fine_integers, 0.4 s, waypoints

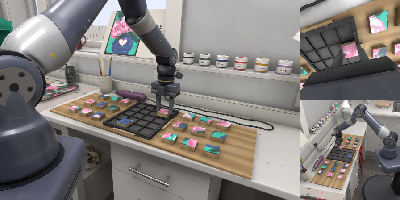R 487 -330 50, 1 0 -100, -49 -87 0, 44. Base. Camera -275 -266 381, 94 0 -35, 0 -100 1
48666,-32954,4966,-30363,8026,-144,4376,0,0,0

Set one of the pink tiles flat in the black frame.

48751,-32935,4102,-30325,8158,-125,3389,1,1,0
